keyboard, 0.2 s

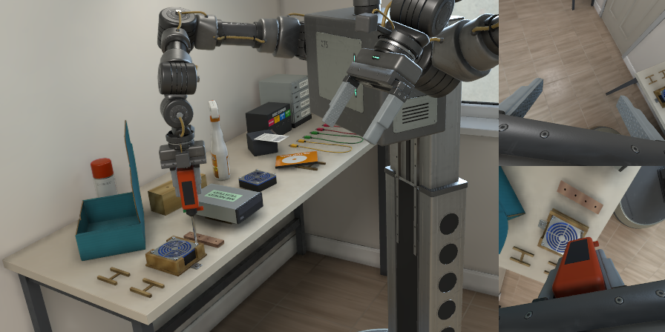R -211 545 1306, 0 100 0, 100 0 10, 42. L 129 264 826, -59 76 -26, -38 2 93, 110. Base. Camera 1520, -4 35 93, 99 10 0

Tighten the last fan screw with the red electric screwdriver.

R> x10
